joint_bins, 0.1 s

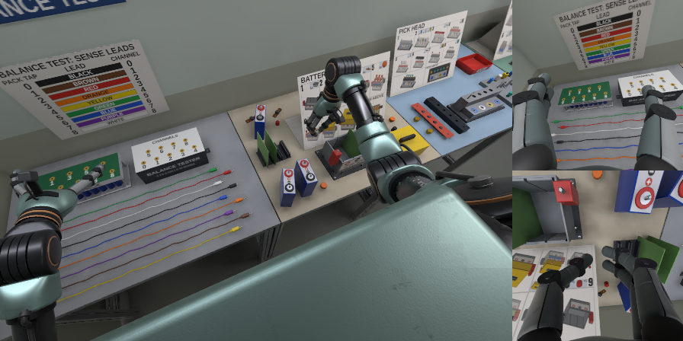R joints 26 30 75 31 -103 -97, 531 -441 178, 0 6 -100, -1 100 6, 13, tips 0 -16 146, 12 14 146, -12 14 147. L joints -13 17 136 0 -55 92, 530 282 349, 93 5 -37, -5 -97 -25, 126, tips 0 75 145, 12 -74 147, -12 -74 147. Torso joints 935. Base. Camera 116 -27 801, 47 -20 -86, -39 -92 0

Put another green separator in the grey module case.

132 115 126 114 127 130 26 128 128 128 128 128 128 128 128 128 128 128 128 128 128 128 255 128 128 128 128 128 128 128 128 128 128 128 128 128
